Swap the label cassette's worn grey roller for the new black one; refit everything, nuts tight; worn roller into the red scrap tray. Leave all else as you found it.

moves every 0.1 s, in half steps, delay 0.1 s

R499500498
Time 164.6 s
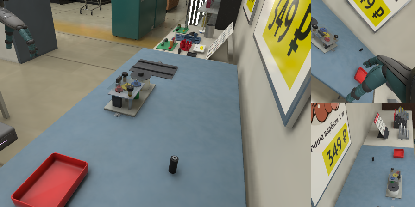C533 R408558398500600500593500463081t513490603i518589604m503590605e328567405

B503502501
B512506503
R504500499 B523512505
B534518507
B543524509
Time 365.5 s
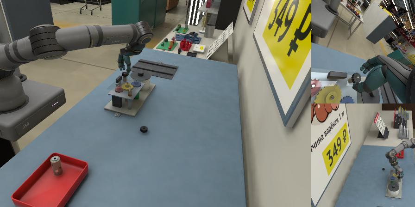C533 R474598464500600500441500581038t512514604i518564605m503565605e426552402

R500512500
R500518500
R499516498t500503500i500497500m500497500
R499512498t500505500i500495500m500495500
R499508498m500495500
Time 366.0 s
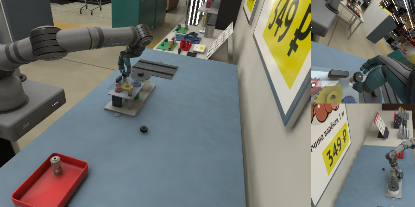C533 R475600464500600500441500581035t512515604i518563605m503563605e427553402

Rt500504500i500495500m500495500
Rt500504500i500495500m500495500
Rt500504500i500495500m500495500
Rt500504500i500497500m500494500
Rt500499500i499500500m500494500
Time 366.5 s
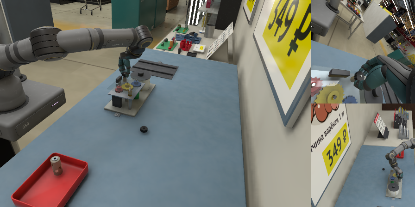C533 R475601464500600500441500581023t512520605i518557606m503556606e427554402

R499498498500504500500t500501500i499498500m500499500
R499498498500528500500t501509498i499493498m501498498
R499498498500556500500t502518496i500489497m501496498e470472450
R499498498502592499500t502516496m500495498
R499498498502618499500t502516495i500490497m500495498
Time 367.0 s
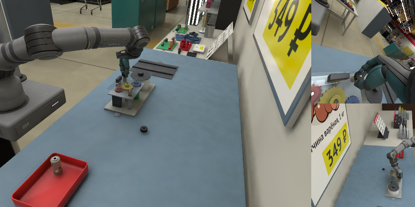C533 R475601464500600499453501588021t512521605i518556605m504554605e425551399

R499498498502634499500t502517495i499489497m500494498
R499498498502640499500t503518494i499488496
R498500499500642500500t504520494i499487496
R499502498500640500500m500494497
R499502498500628500500
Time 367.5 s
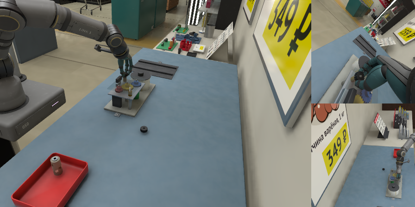C533 R475602464499600499552501585020t510522604i518555605m503554605e406531395

R499500498501616498500t507520494
R499496498501608498500
R499496498501604498500
R499496498501604498500
R501496498499612498500
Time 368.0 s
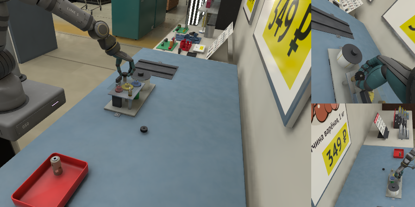C533 R474602464498600500598502519019t509523604i519555605m503554605e390518420

R501496498497624497500t509519494i498486495m501493498
R501496498497626497500
R501496498495614497500
R499498498498586499500t511520494
R499498498498556499500
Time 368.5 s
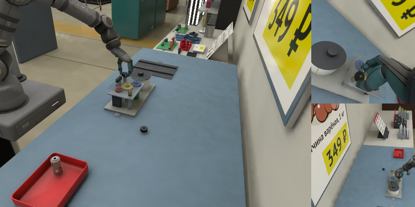C533 R475601464500600501580501440020t509522604i519555605m503555605e396521430

R499498496498530501500
hold
R499498498500506500500t511521493
hold
hold
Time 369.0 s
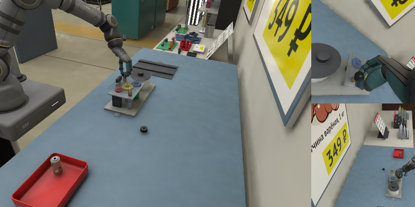C533 R475601463500600500567500426020t510522604i518555605m503554605e400524433

hold
Rt512521493
hold
R499498498500498500500t506511497i499493498m500497498
R500498500500494500500t499500500i500499500m500500501
R502498499500492500500t500499500i500501500m500501500
Rt500498500i500501500m500502500
R499488498t501498500i500502500
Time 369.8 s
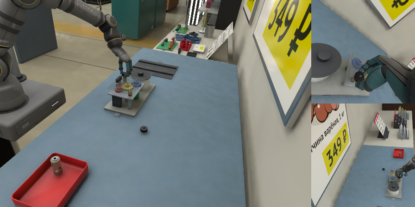C533 R475601464500600500569500428023t509520604i519556605m503555606e399524433

R499470498t501498500i500503500m500503500
R506456484t502493500i500508500m500509500
R516452458t502495500i499506500m500508500
R530462427t502496500
R541480400t502499500
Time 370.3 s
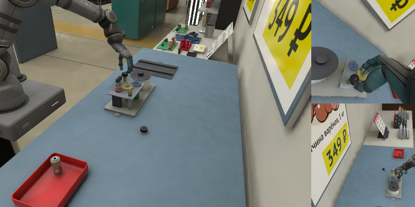C533 R476595462500600500570500429035t511515604i518563605m503563606e397523431

R549494383500502500500i500501500
R552502374
R552504372500502500500
R552506372500502500500
R551520376
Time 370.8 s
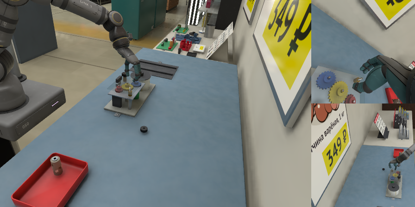C533 R485593438500600500570500428038t512514604i518564605m503565606e397521425

R547540383500502500500e533516468
R543564393
R540582404
R536594413499502498500
R532598421
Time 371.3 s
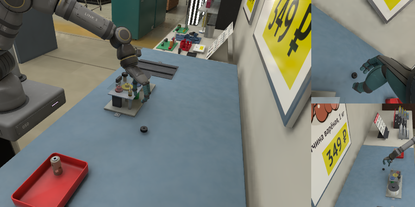C533 R494601416499600500569501427038t512514604i518565605m503565606e404525419

R526590435
R516574454
R510550475
R503528489
hold
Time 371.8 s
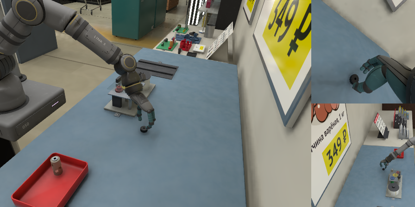C533 R500621402500600500568500427038t512514604i518565605m503565606e414532416

hold
hold
hold
R500498500
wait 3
R499508498
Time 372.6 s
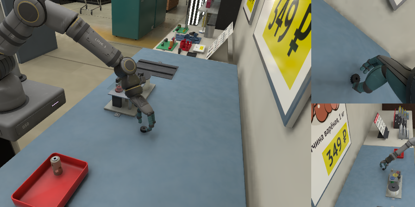C533 R500622402500600500568500427038t512514604i518565605m503565606e414533416

R499518498
R500526500
R500524500t500503500i500497500m500497500
R500516500t500505500i500495500m500494500
R499510498i500495500
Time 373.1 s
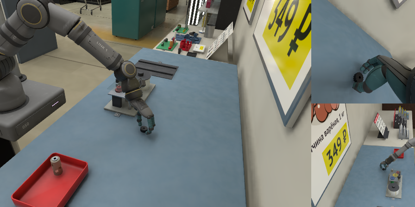C533 R500626402500600500568500427036t513515604i518563605m503563606e416534417

Rt500504500i500495500m500494500
Rt500504500i500495500m500494500
Ri500495500m500494500
Rt500504500i500494500m500494500
Rt500501500i500499500m500499500
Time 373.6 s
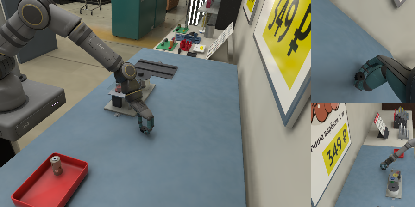C533 R500627402500600500568500427023t513520605i518556606m503555606e416535417

Rt500506499i500497499m500498499
Rt501512497i499494498m501497498
Rt501515496i499492497m501495497
hold
Rt501514496i500491497m500494498
hold
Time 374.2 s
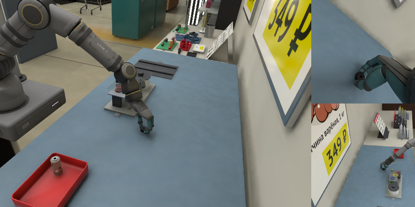C533 R500627402500600500568500427021t513521604i518555605m504554605e416535417

hold
R500482500
R497462503500498500500
R492438515500486500500
R483422530500472500500
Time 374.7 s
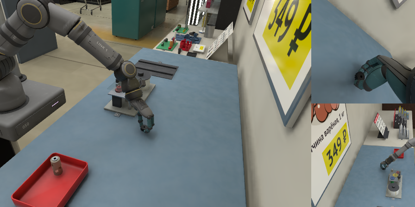C533 R500625402500600500568500427021t513521604i518555605m503554605e415534417

R475410544500456500500
R468404557500444500500
R464402564501436502500
R461404571501430502500
R457418578500424500500
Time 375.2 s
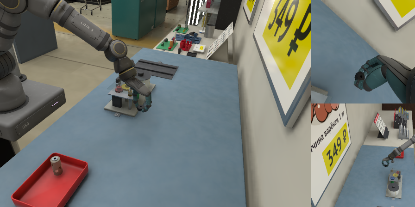C533 R495606412500600500588500452021t513521604i518555605m503554605e402523415

R454434583500418500500
R455456585502416499500
R459476578502420499500
R470498558502442499500
R482516534502466499500
